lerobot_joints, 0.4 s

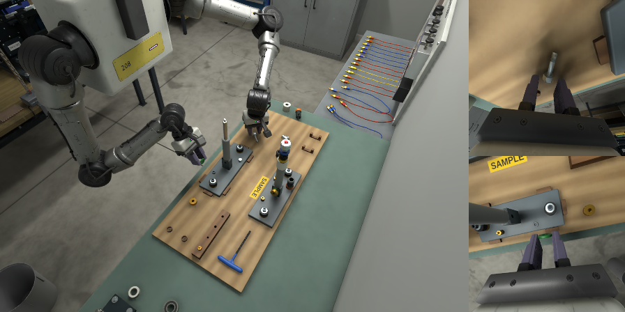R joints -2 11 -43 132 -14 -104 43, 327 -78 114, 46 -3 -89, -6 -100 0, 21. L joints 64 44 -104 108 63 -73 25, 392 215 36, -9 9 -99, -73 -69 0, 29. Torso joints 469. Base. Camera 754 -534 865, -33 54 -77, 86 51 -1
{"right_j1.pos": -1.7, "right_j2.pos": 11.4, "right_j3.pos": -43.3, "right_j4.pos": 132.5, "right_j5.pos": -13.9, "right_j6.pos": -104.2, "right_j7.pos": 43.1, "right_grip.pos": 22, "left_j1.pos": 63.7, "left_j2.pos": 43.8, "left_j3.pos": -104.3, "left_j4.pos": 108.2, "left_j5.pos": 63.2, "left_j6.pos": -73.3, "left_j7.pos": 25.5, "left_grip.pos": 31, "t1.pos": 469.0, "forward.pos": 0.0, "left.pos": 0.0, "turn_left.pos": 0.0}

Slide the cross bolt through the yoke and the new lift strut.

{"right_j1.pos": -1.7, "right_j2.pos": 11.4, "right_j3.pos": -43.3, "right_j4.pos": 132.5, "right_j5.pos": -13.9, "right_j6.pos": -104.2, "right_j7.pos": 43.1, "right_grip.pos": 11, "left_j1.pos": 63.2, "left_j2.pos": 43.5, "left_j3.pos": -104.5, "left_j4.pos": 107.6, "left_j5.pos": 62.6, "left_j6.pos": -73.0, "left_j7.pos": 25.6, "left_grip.pos": 9, "t1.pos": 469.0, "forward.pos": -0.1, "left.pos": -0.1, "turn_left.pos": 0.0}
